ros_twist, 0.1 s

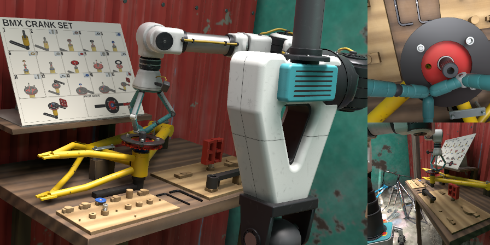R 583 -62 128, 0 0 -100, 49 87 0, 3, tips 0 -7 166, 7 4 167, -8 4 167. Base. Camera -675 800 531, 76 -61 -22, -60 -79 11

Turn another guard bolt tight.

twist: {linear: {x: 0.000, y: 0.000, z: 0.000}, angular: {x: 0.00, y: 0.00, z: 0.00}}
gripper: {position: 0.000}
thumb: {thumb_x: 0.000, thumb_y: 0.000, thumb_z: 0.000}
index: {index_x: 0.000, index_y: 0.000, index_z: 0.000}
middle: {middle_x: 0.000, middle_y: 0.000, middle_z: 0.000}
cmd_vel: {linear: {x: 0.000, y: 0.000}, angular: {z: 0.00}}
